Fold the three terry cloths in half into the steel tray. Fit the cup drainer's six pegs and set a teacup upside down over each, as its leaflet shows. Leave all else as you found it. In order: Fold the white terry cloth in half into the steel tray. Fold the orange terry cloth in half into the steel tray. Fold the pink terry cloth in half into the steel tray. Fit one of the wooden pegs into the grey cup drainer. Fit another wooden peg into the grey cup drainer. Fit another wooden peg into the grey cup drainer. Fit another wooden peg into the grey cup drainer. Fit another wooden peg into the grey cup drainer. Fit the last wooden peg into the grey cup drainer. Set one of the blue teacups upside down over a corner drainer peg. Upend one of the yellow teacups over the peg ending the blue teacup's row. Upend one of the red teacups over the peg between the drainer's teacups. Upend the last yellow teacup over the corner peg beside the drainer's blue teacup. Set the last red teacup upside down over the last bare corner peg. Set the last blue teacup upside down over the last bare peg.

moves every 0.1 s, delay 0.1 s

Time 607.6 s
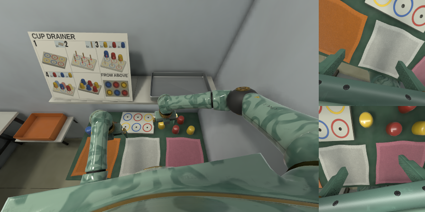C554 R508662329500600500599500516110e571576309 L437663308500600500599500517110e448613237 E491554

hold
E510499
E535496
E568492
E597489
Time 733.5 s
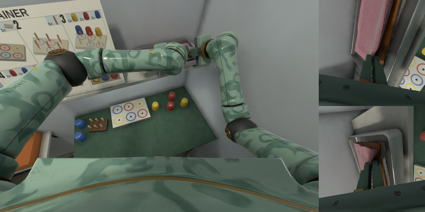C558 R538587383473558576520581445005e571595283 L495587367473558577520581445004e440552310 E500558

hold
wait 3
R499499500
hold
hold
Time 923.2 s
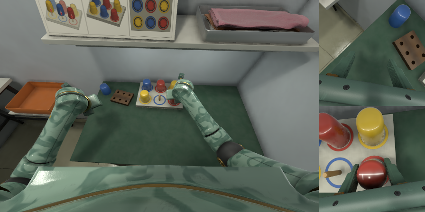C558 R522639352496587550600500509052e563606265 L416624324475587543587500550070e401602239 E500558

R500501499
R500501499
hold
R500499500
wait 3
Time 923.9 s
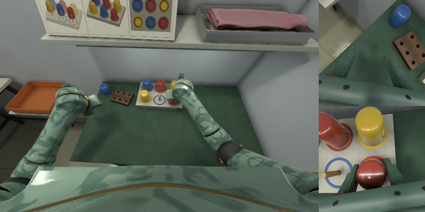C558 R522640352496587550600500509052e563606265 L416624324475587543587500550070e401602239 E500558

hold
hold
R500500499500500500518
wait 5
R500497499
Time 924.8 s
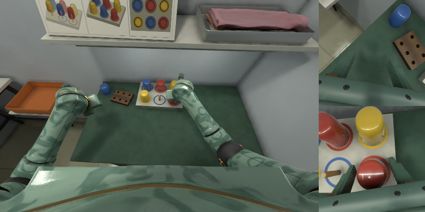C558 R522640352496587550600500509070e563606265 L416624324475587543587500550070e401602239 E500558

R500494497
R500492495
R501490494
R501486492
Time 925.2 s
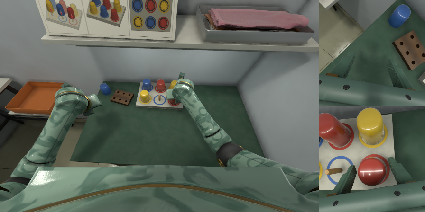C558 R522637351496587550600500509070e562607264 L416624324475587543587500550070e401602239 E500558

R500484491
R500484491
R501484491
R501484490
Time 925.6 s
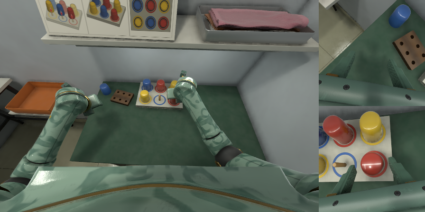C558 R522630347495587550600500509070e561608262 L416624324475587543587500550070e401602239 E500558

R501484490
R505486490
R509489489500500499508
R513491487
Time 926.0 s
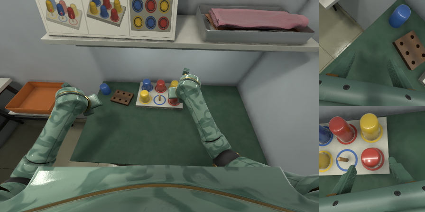C558 R524624342495586550600500509072e559609259 L416624324475587543587500550070e401602239 E500558

R517493486500501500508
R522496484499502500500e511504486
R525499483499502500508
R526499483
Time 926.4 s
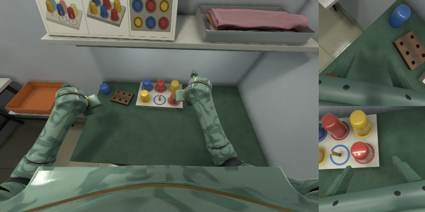C558 R532621336496587550600500507094e562610254 L416624324476587543587499550070e401602239 E500558

R527499483500501500508
R527499484
R525500484500501500505
R522500486500502499500
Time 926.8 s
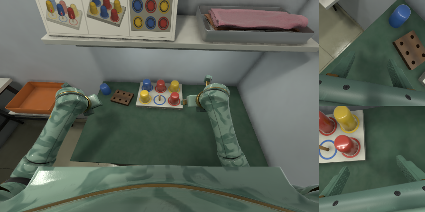C558 R544621329497586550600500506107e568612246 L416624324476587543587500550070e401602239 E500558

R519499488500502499503
R514499491
R510500494
R505500497
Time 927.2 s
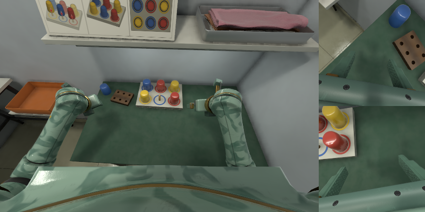C558 R551621324498586550600500504110e573612239 L416624324475587543587500550070e401602239 E500558

hold
hold
R500500499
hold
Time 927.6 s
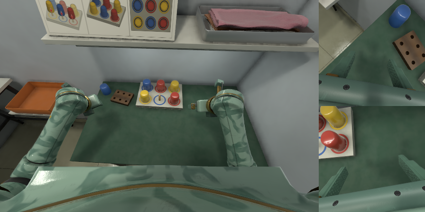C558 R552621324498586550600500504110e574612239 L416624324475587543587500550070e401602239 E500558

L500500502
R500499500 L499501506500501500500
L499502512500503500500
L499502517500504500500
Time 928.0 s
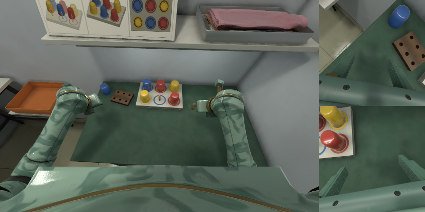C558 R552621324498586550600500504110e574612238 L416624326476587544587500549070e401602240 E500558

L499503522500505500500
L499504528500506500500
L498505531501507500503
L498505531501507500500
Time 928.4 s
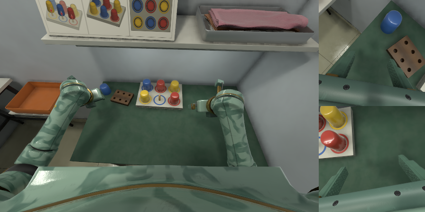C558 R552621324498586550600499504110e574612239 L415626336479587545591500542072e400600247 E500558

L499505530500507500500
L499504531500507500500
L499504531501507500500
R500500500 L499505531501507500500
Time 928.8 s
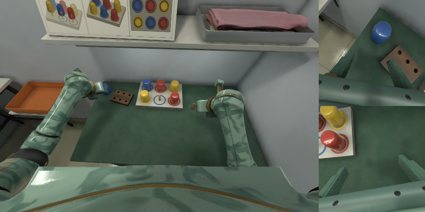C558 R552621324498586550600499504110e574612238 L414628350484587547595500533073e400597257 E500558

L499504529501507500500
L499503524501506500500
L499503518500505500503
L499502514500503500500
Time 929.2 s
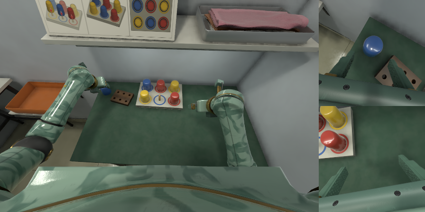C558 R552621324498587550600499504110e574612238 L414631362488587548597500524073e402594265 E500558

L500500509501502500500
hold
L500499500
hold
hold
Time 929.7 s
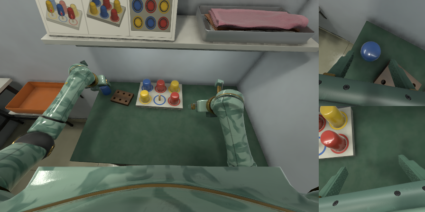C558 R552621324498586550600499504110e574612239 L413631365489586549598500521076e403593268 E500558

hold
hold
L500503501
L499507504
L498511507
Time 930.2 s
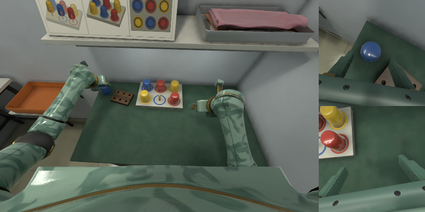C558 R552621324498586550600499504110e574612239 L413632365489586549598500521076e403593268 E500558

L497513508
L497514508
L498513508
L498513507500500500500
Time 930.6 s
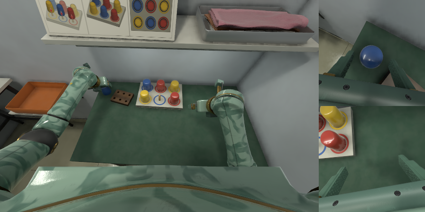C558 R552621324498587550600499504110e574612238 L412638369489587549598500521076e405593271 E500558

L498513506
L498512507
L499511507
L500509505
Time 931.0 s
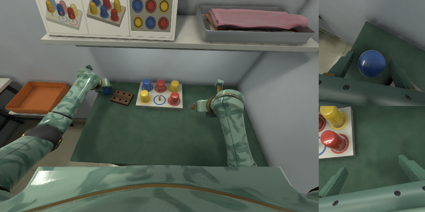C558 R552621324498587550600499504110e574612239 L411644372489587549598500522076e408592274 E500558

L499506503
hold
L500501500
hold
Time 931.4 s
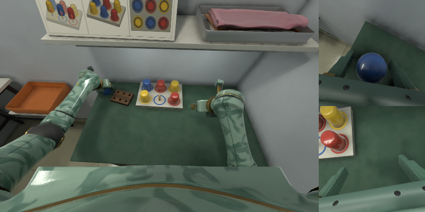C558 R552621324498587550600500504110e574612238 L411646374489587549598500522076e409592275 E500558

hold
L500499500500500500495
hold
hold
L500499499500500500495
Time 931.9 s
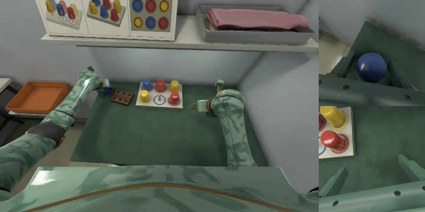C558 R552621324498587550600500504110e574612238 L411646374489587549598500522071e409592275 E500558

hold
L500500500500500500495
L500500500
L500499500500500500495
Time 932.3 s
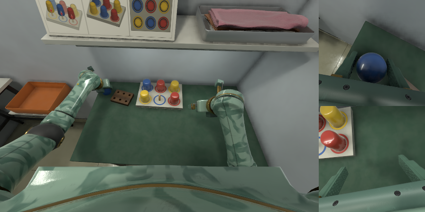C558 R552621324498587550600499504110e574612239 L411646374489587549598500522061e409592275 E500558

hold
L500499500500500500495
hold
L501500500500500500495
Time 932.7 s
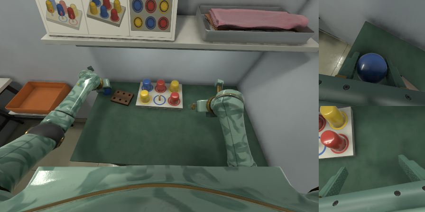C558 R552621324498587550600499504110e574612239 L411646374489587549598500522053e409592275 E500558

hold
L500500499
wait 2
L500498500
L500495500
L500491500
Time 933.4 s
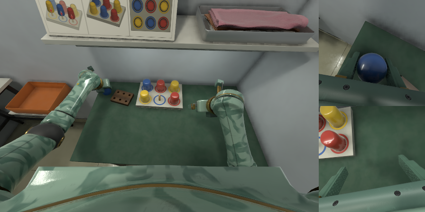C558 R552621324498587550600499504110e574612238 L411646374490587549598500522052e409592275 E500558

L500488499
L500485499
L500483499
L504483498
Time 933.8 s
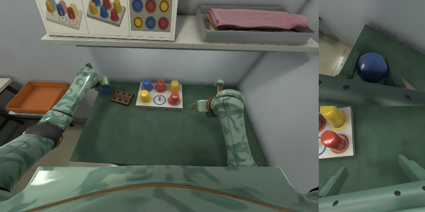C558 R552621324498587550600500504110e574612238 L411640373489587549598500521052e408591275 E500558

L508483496
L513484493500501500500
L518484490500502500500
L523484487500503500500
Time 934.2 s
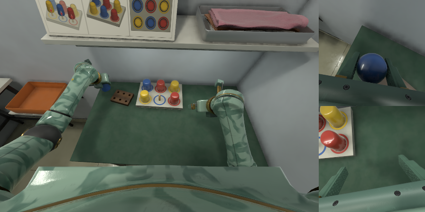C558 R552621324498587550600500504110e574612238 L415633371490587549598500520052e407592274 E500558

L527485485500503500500
L529485484500503500500e503505496
L530486484499503500500
L531487485499503500500
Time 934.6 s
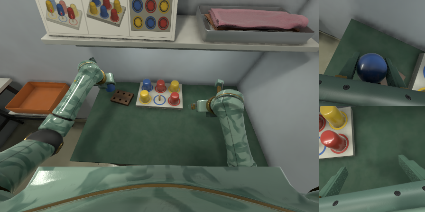C558 R552621324498587550600500504110e574612238 L427627365492586550599500516052e408594271 E500558

L532488487500503500500
L533489488500504500500
L533491489500504500500
L535493490500504500500
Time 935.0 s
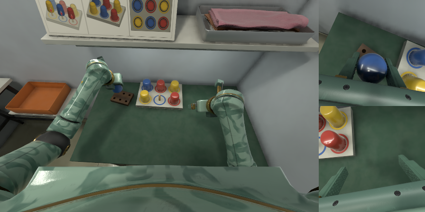C558 R552621324498587550600499504110e574612239 L441622359494586550599501510052e413597271 E500558

L535494491500504500500
L536494492500504500500
L536495493499505500500
L536496494499504500500e518501507
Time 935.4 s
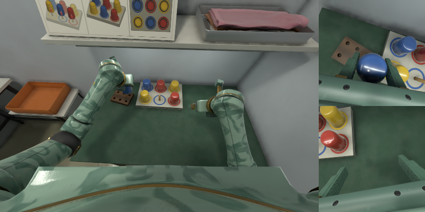C558 R552621324498587550600499504110e574612239 L456620356497587550600501504052e421599272 E500558

L536497495500503499500
L536497497500503499500
L536498498500503500500
L536499498500503500500
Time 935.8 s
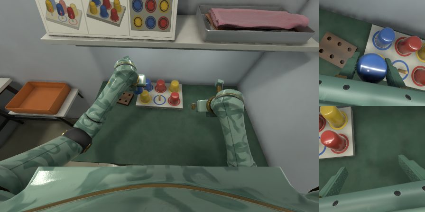C558 R552621324498587550600499504110e574612239 L472618354500587549600500499052e430599275 E500558

L536499498500503500500
L536499497501503500500
L536500497501503499500
L532502498500503499500
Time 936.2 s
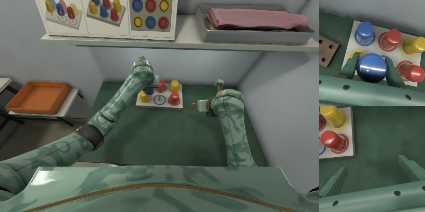C558 R552621324498587550600499504110e574612239 L488619353502587550600501495052e440599277 E500558

L527505499500503500500e512494506
L521508500
L514508500
L508508500
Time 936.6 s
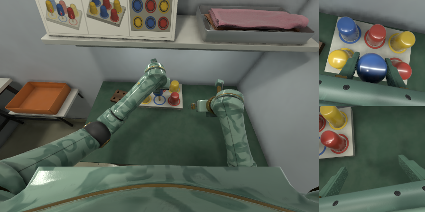C558 R552621324498587550600499504110e574612238 L499622354503587550600501492052e447597279 E500558

L504507500
L501504500500501500500
hold
hold
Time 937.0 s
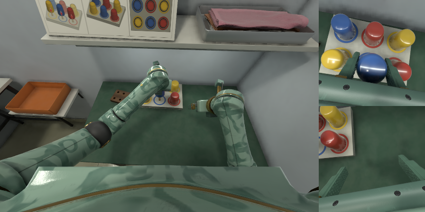C558 R552621324498587550600500504110e574612238 L500624354504587549600501492052e448596279 E500558

hold
L499502499
L499504499
L500505499
L500505499
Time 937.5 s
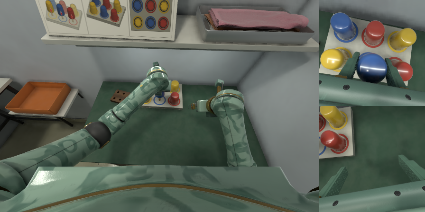C558 R552621324498587550600500504110e574612239 L500626354504587550600500492052e447597279 E500558

L500505499
L500505499501499499500
L499505499
L499505499500500500500
